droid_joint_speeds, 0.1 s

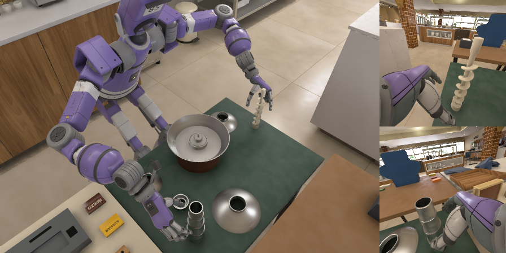R joints 89 63 -47 82 64 -45 68, 685 -383 143, 41 53 -74, 79 -62 0, 77, tips 15 1 124, 21 93 125, 4 93 125, -12 93 122. L joints 114 75 -95 112 -132 33 -85, 580 265 83, 25 -55 -80, -91 -41 0, 61, tips 15 5 124, 15 -98 125, 6 -44 74, -10 -41 66. Torso joints 297. Base. Camera 946 -652 977, -44 51 -74, 77 64 -1

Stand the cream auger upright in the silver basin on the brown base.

[0.00, 0.00, 0.00, 0.00, -0.01, 0.00, 0.01, 0.19, 0.000, 0.000, 0.000, 0.000, 0.000, 0.000, 0.000, 0.000, 0.000, 0.000, 0.000, 0.000, -0.08, -0.08, 0.01, -0.06, -0.13, -0.03, 0.11, 0.36, 0.000, 0.000, 0.000, 0.000, 0.000, 0.000, 0.000, 0.000, 0.000, 0.000, 0.000, 0.000, 0.001, 0.000, 0.000, 0.00]
